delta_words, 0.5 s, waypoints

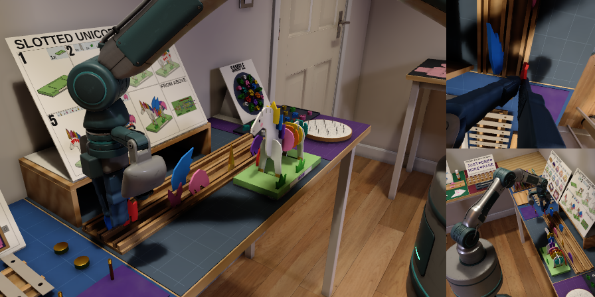R -190 395 569, 0 100 0, 73 0 -68, 3. Base. Camera 471, 0 41 91, 100 0 0

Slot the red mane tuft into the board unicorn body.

R right 70 up 70 away 60 cw 24 close 3 B500500500
